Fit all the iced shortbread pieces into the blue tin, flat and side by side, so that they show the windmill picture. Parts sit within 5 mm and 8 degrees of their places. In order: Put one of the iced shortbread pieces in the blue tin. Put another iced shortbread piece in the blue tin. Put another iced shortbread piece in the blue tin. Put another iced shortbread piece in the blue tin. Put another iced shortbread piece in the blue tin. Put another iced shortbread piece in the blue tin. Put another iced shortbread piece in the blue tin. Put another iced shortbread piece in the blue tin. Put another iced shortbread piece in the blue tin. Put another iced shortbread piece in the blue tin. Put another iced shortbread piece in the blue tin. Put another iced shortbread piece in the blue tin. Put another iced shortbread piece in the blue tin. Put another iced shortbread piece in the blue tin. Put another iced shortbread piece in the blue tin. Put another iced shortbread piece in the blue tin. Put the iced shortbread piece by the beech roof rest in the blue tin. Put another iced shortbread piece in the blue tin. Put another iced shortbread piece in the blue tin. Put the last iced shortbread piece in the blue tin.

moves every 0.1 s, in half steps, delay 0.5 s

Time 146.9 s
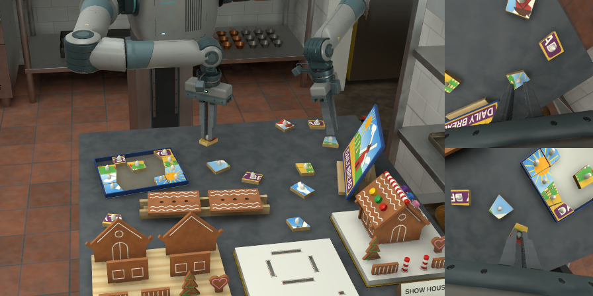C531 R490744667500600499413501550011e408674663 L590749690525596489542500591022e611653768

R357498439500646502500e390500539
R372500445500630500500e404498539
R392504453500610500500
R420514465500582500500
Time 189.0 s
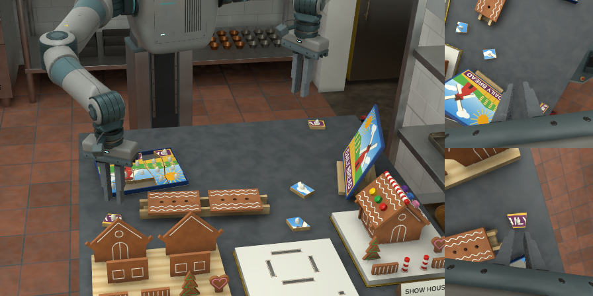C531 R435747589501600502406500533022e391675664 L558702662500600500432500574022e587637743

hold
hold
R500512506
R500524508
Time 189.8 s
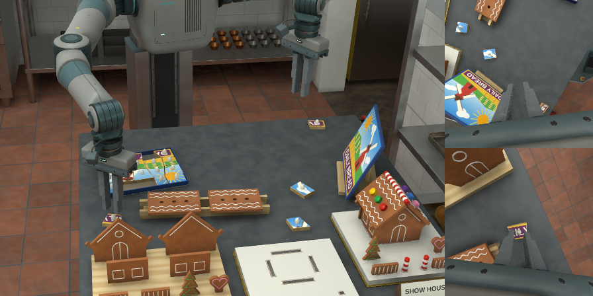C531 R435749584500600500409500542022e401677663 L558702662500600500432500574022e587637743

hold
hold
hold
R500494506
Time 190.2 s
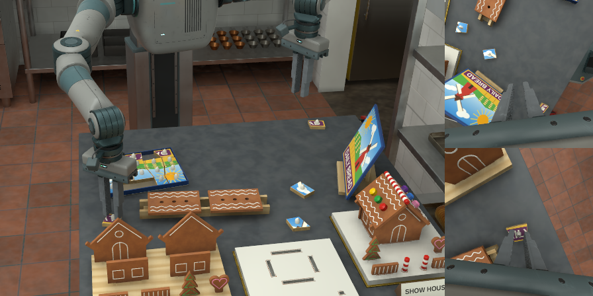C531 R435754585500600500409500542022e400679663 L558702662500600500432500574022e587637743

R500480506
R500462506
R504448518500498500500
R508446534500494500500
R510452556500492500500
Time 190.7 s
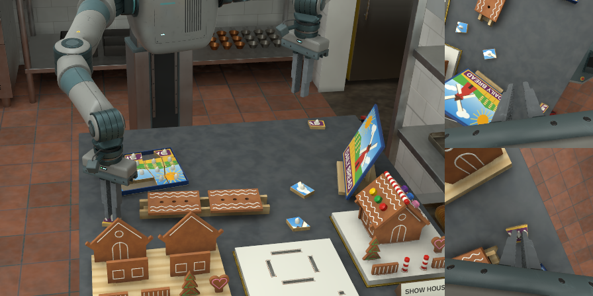C531 R435755584500600500409500542011e401680663 L558702662500600500432500574022e587637743

R513462574500488498500
R519476600500484498500
R525488622502480498500
R531496642502478500500
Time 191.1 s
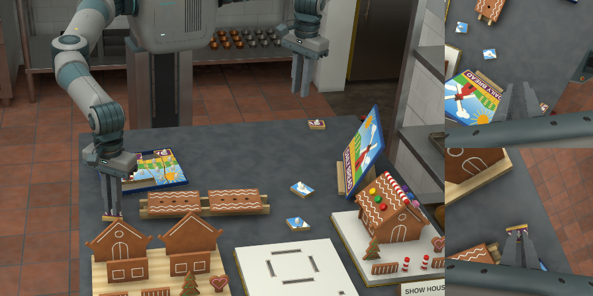C531 R435750586500600500409500542011e399677663 L558702662500600500432500574022e587637743

R533498656502476500500
R535498662502474500500
R535498666502474500500
R535498666504474500500e468498512
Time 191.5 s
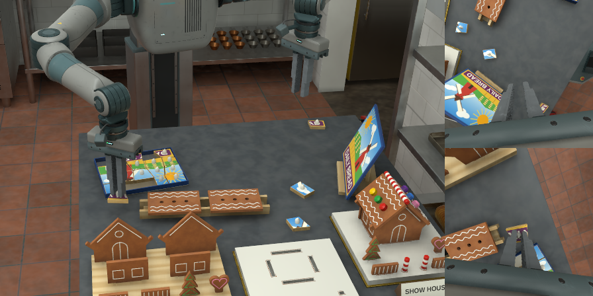C531 R438744598500600499406500535011e386674665 L558702662500600500432500574022e587637743

R535500666504474500500e480496508
R533502650504476500500
R527506628502480500500
R521512598502484500500
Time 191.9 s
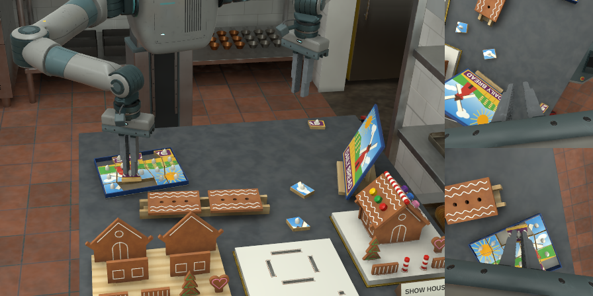C531 R443744623500600499402500522011e372674669 L558702662500600500432500574022e587637743

R515518572502488500500
R510518546
R506510524
hold
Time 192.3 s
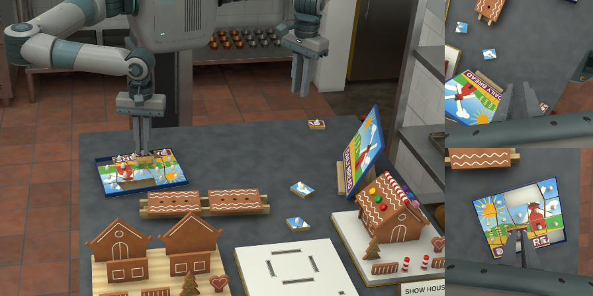C531 R448744649500600499400500507011e366673671 L558702662500600500432500574022e587637743

hold
hold
R500510502
R500520502
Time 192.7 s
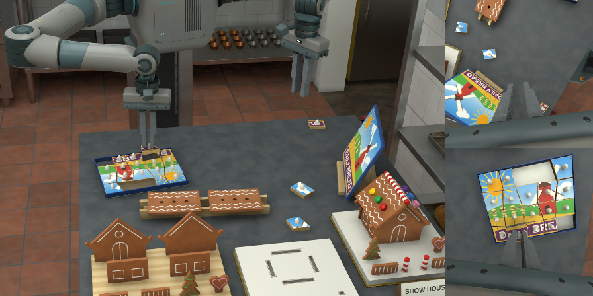C531 R451747660500600499400500501011e367675671 L558702662500600500432500574022e587637743

R500532502
R500532502
R502526502
R502518502
R502510502
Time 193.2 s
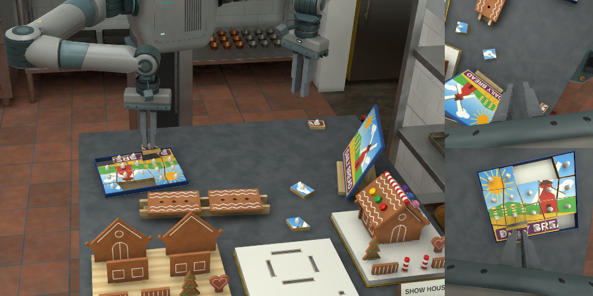C531 R451747660500600500400500501011e367675671 L558702662500600500432500574022e587637743

R500504502500498500511
hold
hold
hold
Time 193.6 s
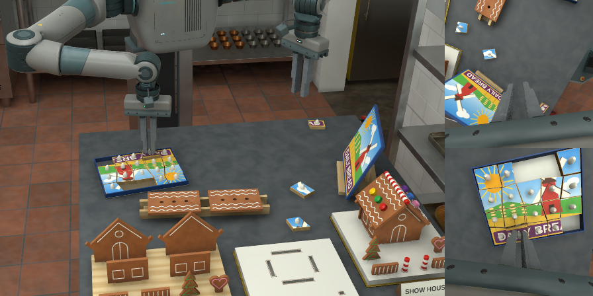C531 R451753660500600500400500501011e367678671 L558702662500600500432500574022e587637743

R500494502
R500478502
R502462500
R512452492
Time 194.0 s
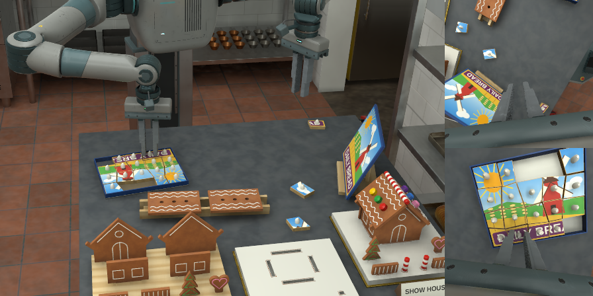C531 R451754660500600500400500500022e367679671 L558702662500600500432500574022e587637743

R524450480
R550448456
R575444433e582472471
R589444419e598468471
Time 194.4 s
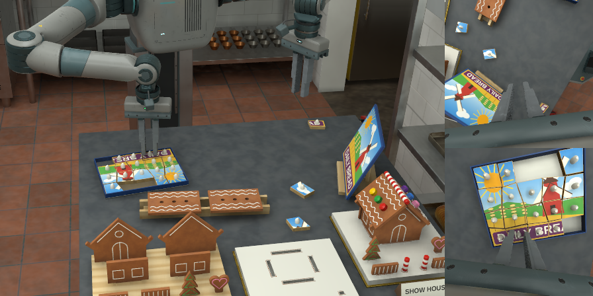C531 R451753660500600500400500500022e367679671 L558702662500600500432500574022e587637743

R589446419
R575454435
R556464450
R532478472
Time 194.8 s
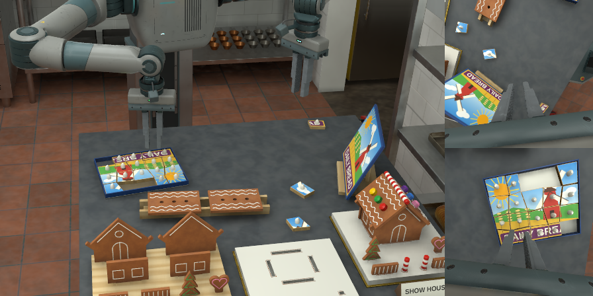C531 R456745656500600500400500500022e371675669 L558702662500600500432500574022e587637743

hold
hold
hold
hold
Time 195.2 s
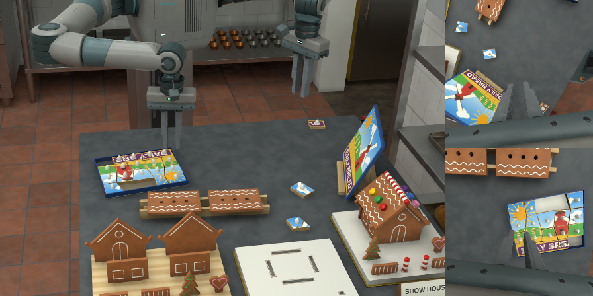C531 R469737644500600501400500500022e386670665 L558702662500600500432500574022e587637743

B503501504
B512504515
B524509531
B534514544
B540517551
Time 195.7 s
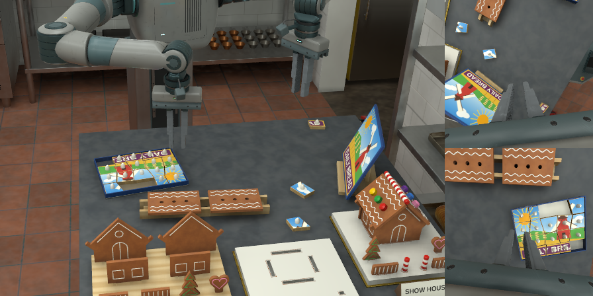C531 R473735640500600500400500500022e391669664 L558702662500600500432500574022e587637743

B540516551
B534513544
B523509531
B510504514
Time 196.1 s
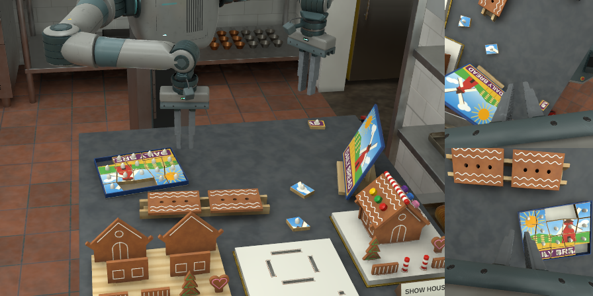C531 R481734638501600500400501496022e400669658 L565701664501600500429501571022e592637745

hold
hold
hold
hold
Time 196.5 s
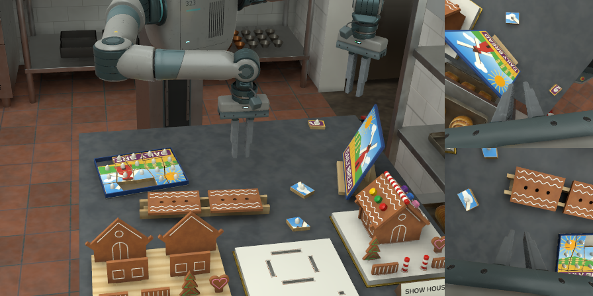C531 R520735631499600500402499482022e434669640 L600703668499600500420499560022e612637753

hold
hold
hold
hold
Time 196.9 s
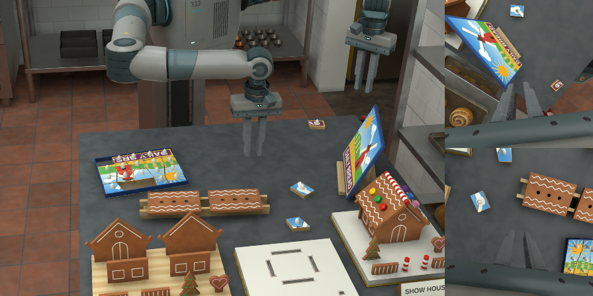C531 R524734631500600500402500480022e440669638 L603701671500600500419500558022e616637755

hold
hold
hold
hold
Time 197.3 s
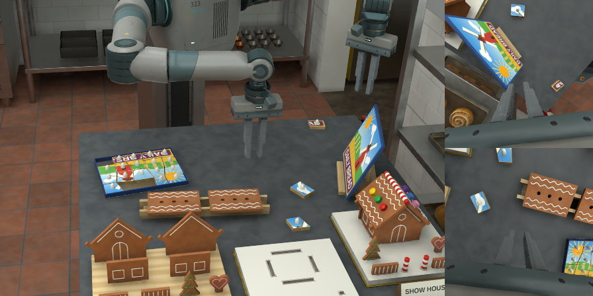C531 R525735631500600500402500480022e440669638 L604703670500600500419500558022e615637755

R524508496500522500500
R554518490500546500500
R596534481500580500500
R626546475500604500500
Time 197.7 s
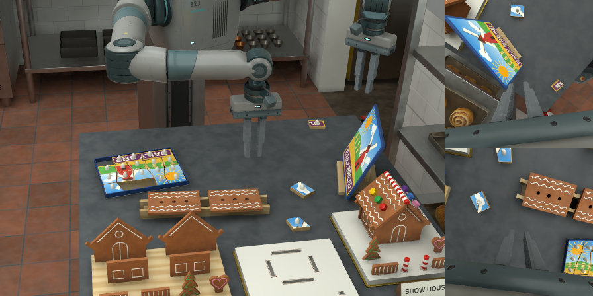C531 R525735631500600500402500480022e440669638 L603702670500600500419500558022e615637755

R640552473498616500500
R636552475498616500500
R610544479496594498500
R578536485498570498500
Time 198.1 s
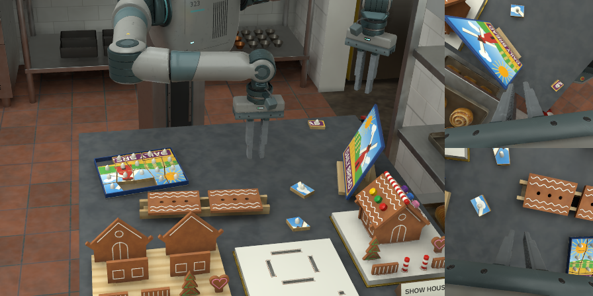C531 R528736630500600500401500490022e444669638 L603702670500600500419500558022e615637755

R544520490496540498500
R518510496498520498500
hold
hold
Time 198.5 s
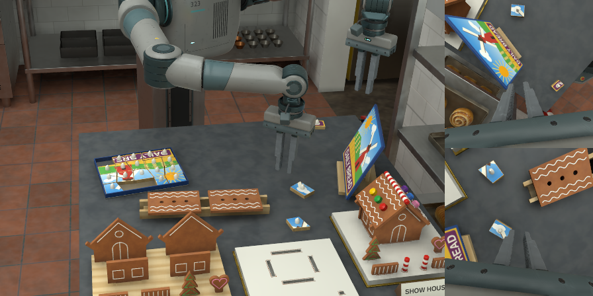C531 R550744625499600501413498549022e467674642 L604702670500600500419500558022e615637755

hold
hold
hold
hold
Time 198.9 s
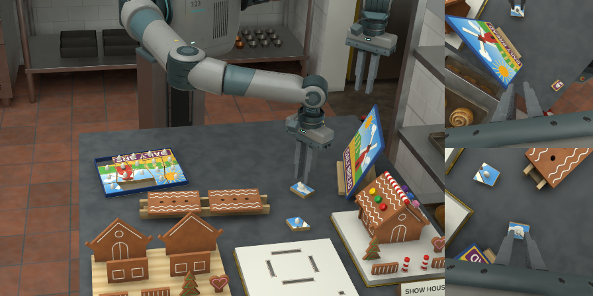C531 R560749623499600500432499574022e478677647 L604702670500600500419500558022e615637755

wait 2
R496512502
R496524502
R496532502
R498528502
R500518502
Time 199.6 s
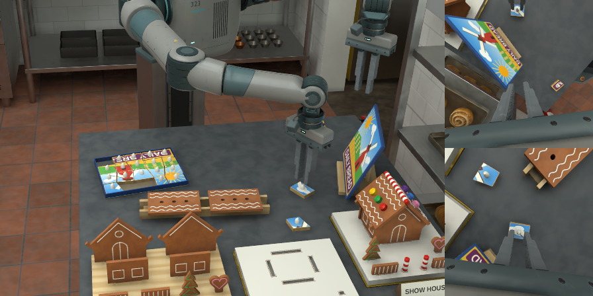C531 R560749623500600500433500574022e478677647 L604702670500600500419500558022e615637755

R498510502500500500488
R498502502
hold
R498500502500500500497
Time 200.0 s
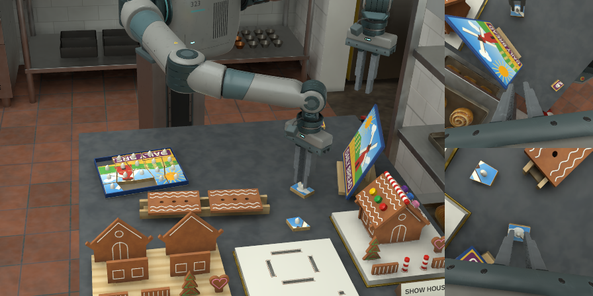C531 R560753623500600500433500574022e478679647 L604702670500600500419500558022e615637755

hold
hold
R498496502
R498480502
R496462502
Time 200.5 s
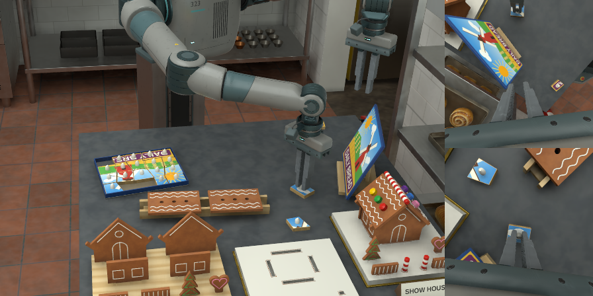C531 R560755623500600500433500574011e478680647 L604702670500600500419500558022e615637755

R484446502500494500500
R466444502500490500500
R442450501500482500500
R418462501500476500500
R384472501500464500500
R356480503500456500500
R338484503500450500500
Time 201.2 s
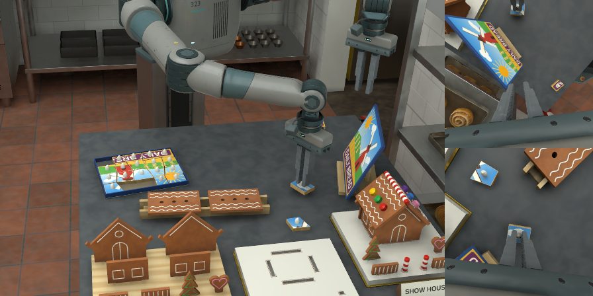C531 R559751623500600500432500574011e477678647 L604702670500600500419500558022e615637755

R332490505502448500500
R332494503502448500500e340498491
R332500505502448502500e342500501
R330504505502448502500e344500511
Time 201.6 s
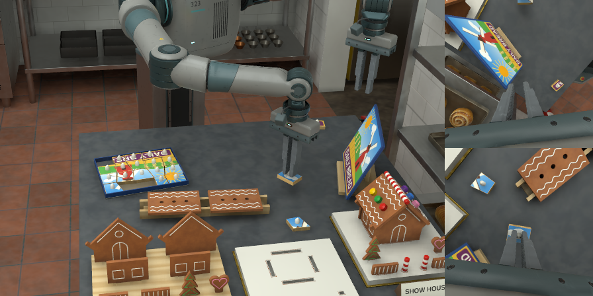C531 R548744623500600500423500564011e464674642 L604702670500600500419500558022e615637755

R330506505502446502500e344504521
R328506502502446502500e346506533
R328504502500446502500e348504541
R330504505500448502500e352504551
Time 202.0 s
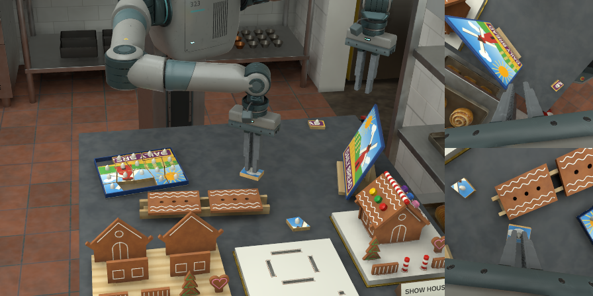C531 R521742623501600499408501539011e436673637 L603702670500600500419500558022e615637755

R334504505500448502500e359502559
R352506505502454502500
R376510503502460502500
R408516503502470502500
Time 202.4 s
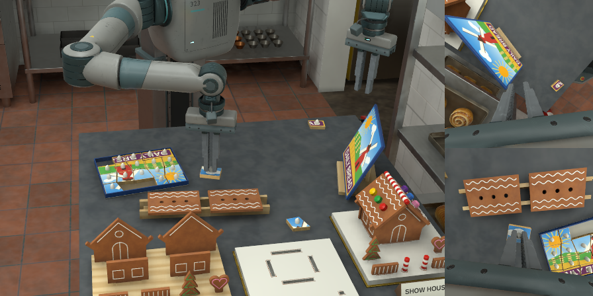C531 R496742623501600500401501513011e409673641 L603702670500600500419500558022e615637755

R436520503500480502500
R464514504500488502500
hold
R496500502
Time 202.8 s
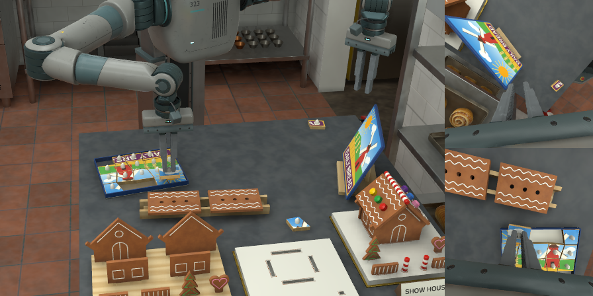C531 R465744624501600500402501480011e383673650 L603702670500600500419500558022e615637755

hold
R500498502
hold
hold
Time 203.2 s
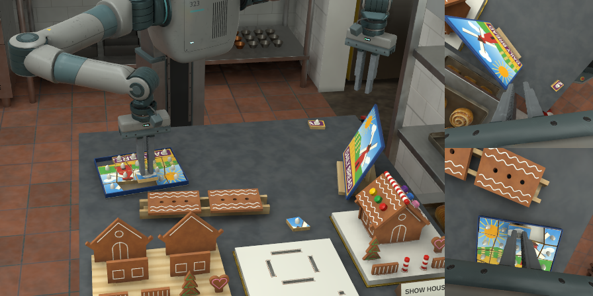C531 R452747624500600500406500466011e373675657 L603702670500600500419500558022e615637755

hold
R502496504
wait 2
R502508504
R504518504
R504530504
R502530502
R500526502
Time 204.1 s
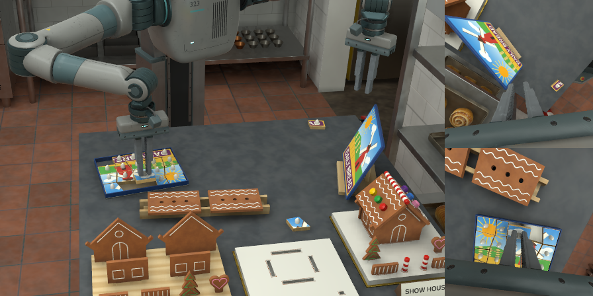C531 R451747624500600501406500465011e373675657 L603702670500600500419500558022e615637755

R500518502
R502510504498500498500
R502502504498500498511
hold
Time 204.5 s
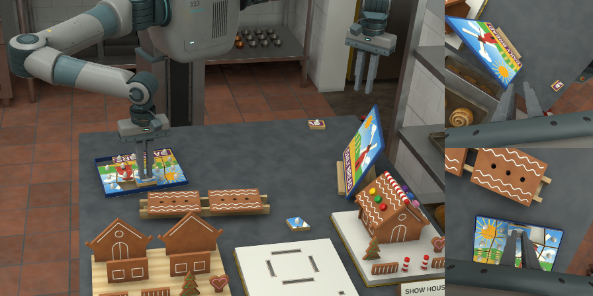C531 R452750624500600501406500465011e373675656 L603702670500600500419500558022e615637755

R500500502500500500500
R500498502
R500494502
R500478504
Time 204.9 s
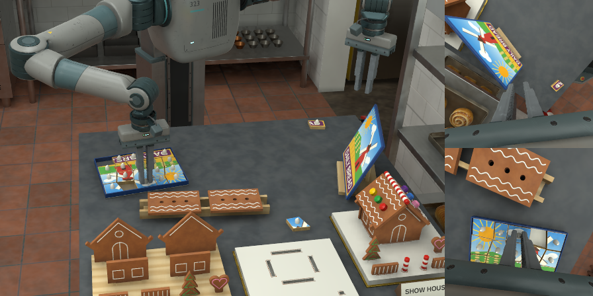C531 R452754624500600500406500465011e374677656 L603702670500600500419500558022e615637755

R502462502500502500500
R514452498500512500500
R530456490502530502500
R562468479504560502500e564490459
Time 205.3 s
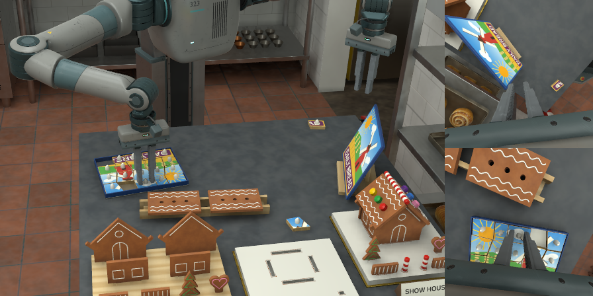C531 R452754624500600500406500465022e373677657 L603702670500600500419500558022e615637755

R592480465508588500500e594492445
R620488453510616500500e615494439
R638490447510632498500e627500441
R646492445510642496500e630502447
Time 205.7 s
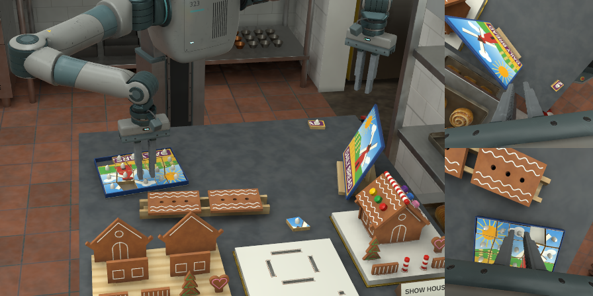C531 R453749624501600500405501468022e373676656 L603702670500600500419500558022e615637755

R651492443508646492500
R651494443506646490500
R651496443504646488500
R649496443502646488500
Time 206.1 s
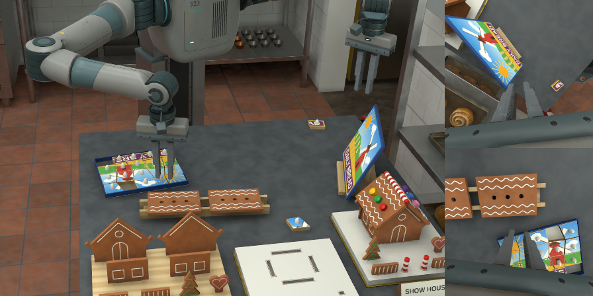C531 R468746617501600505402500519022e386674649 L603702670500600500419500558022e615637755

R647498443500644488500
R644498445496640488500e622500489
R640498445494636488500e628494495
R640498445490636488500e646494501
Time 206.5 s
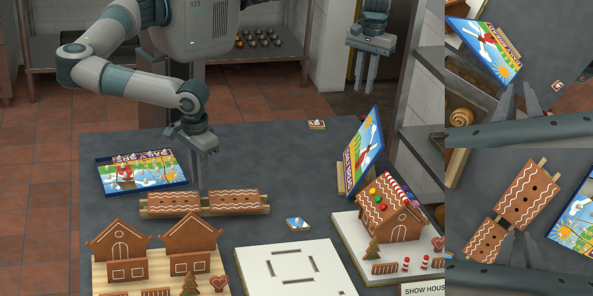C531 R493745608509599506448499586022e407675641 L603702670500600500419500558022e615637755

R640498445490638490500
R636502447488632492500
R624506453488622494500
R598512463488598496500
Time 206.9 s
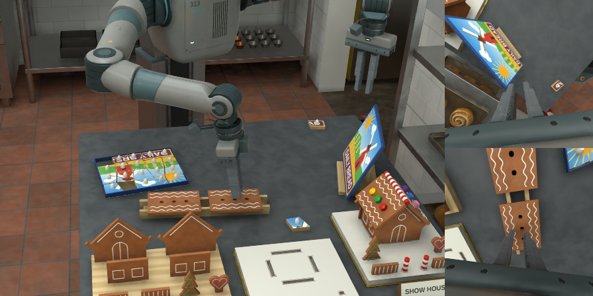C531 R517745598516599496528499596022e427676638 L603702670500600500419500558022e615637755

R570516473490572498500
R540514482492544498500
hold
hold
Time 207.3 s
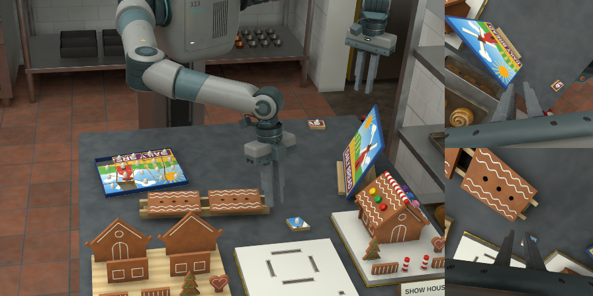C531 R540746589511598481587500549022e453674639 L603702670500600500419500558022e615637755

hold
hold
hold
hold
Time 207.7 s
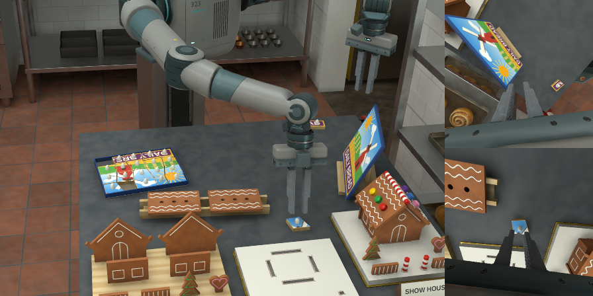C531 R553748584502597474599500510022e477676646 L604702670500600500419500558022e615637755

hold
R496498502
hold
hold
R496498504
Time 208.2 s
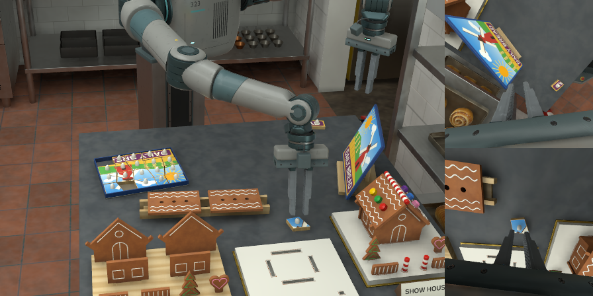C531 R553749584502596473600500509022e478676647 L604702670500600500419500558022e615637755

hold
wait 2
R498512502
R498524502
R498532504
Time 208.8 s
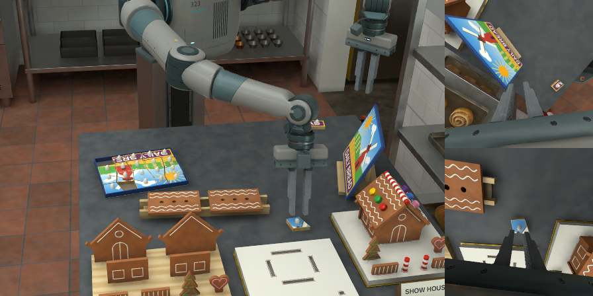C531 R553749584502596473600500509022e478677647 L604702670500600500419500558022e615637755

R498528504
R498516504
R498508502500500500488
hold
hold
